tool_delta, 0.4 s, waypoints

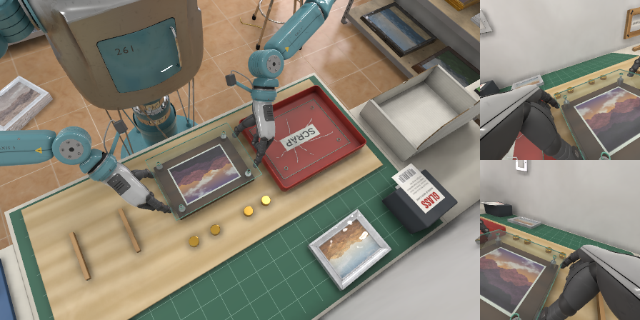R -153 710 258, 43 88 21, 51 -4 -86, 63, tips 17 -8 122, 16 96 125, 6 43 75. L 63 710 387, -39 88 -28, -51 4 86, 64, tips 17 8 123, 15 -97 126, 6 -44 74. Base. Camera 768, 6 89 45, 100 -6 0

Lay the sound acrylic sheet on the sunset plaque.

R498498510500500500499t503500500i501498501m500500500 L497501510500500501499t502500500i502501500m500500500 B500500500
